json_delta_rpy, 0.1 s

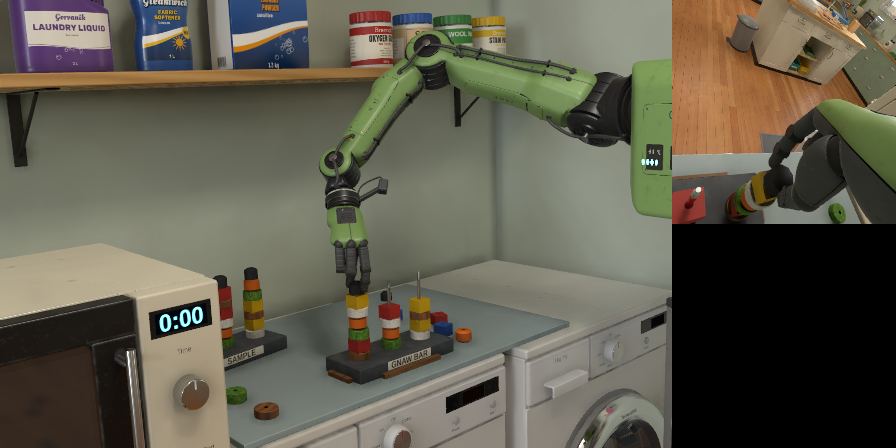R 463 -373 181, 0 0 -100, 44 90 0, 7, tips 3 30 124, 26 59 126, 7 44 70, -10 41 62. Base. Camera 1114 745 508, -47 -86 -17, -87 49 -5

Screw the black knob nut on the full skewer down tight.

{"arm": {"grip": 0.00, "thumb": {"thumb_x": -3.8, "thumb_y": -6.1, "thumb_z": 1.0}, "index": {"index_x": 2.9, "index_y": 6.6, "index_z": 1.0}}}
